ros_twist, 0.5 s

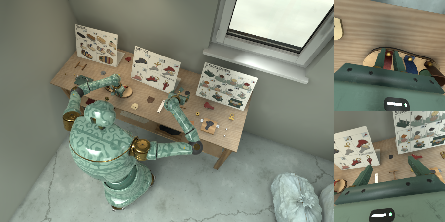R 565 -303 328, 82 0 -58, 1 -100 1, 99. L 542 230 39, -2 0 -100, 9 100 0, 22. Base. Camera -233 -541 1589, 44 19 -88, 38 -92 -1

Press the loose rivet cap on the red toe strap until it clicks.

right_twist: {linear: {x: 0.000, y: 0.000, z: 0.000}, angular: {x: 0.00, y: 0.00, z: 0.00}}
right_gripper: {position: 0.099}
left_twist: {linear: {x: 0.000, y: 0.000, z: 0.005}, angular: {x: 0.00, y: 0.00, z: 0.00}}
left_gripper: {position: 0.000}
cmd_vel: {linear: {x: 0.000, y: 0.000}, angular: {z: 0.000}}
